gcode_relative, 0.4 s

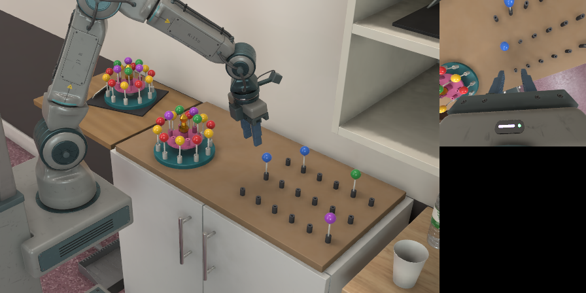R 438 -299 189, 17 -6 -98, -26 -97 2, 36. Base. Camera -565 -1136 976, 61 58 -53, 69 -72 1

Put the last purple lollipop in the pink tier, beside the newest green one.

G91 G1 X-9.2 Y-92.0 Z-16.0 A-1.1 B-2.8 C-7.7 S35.8
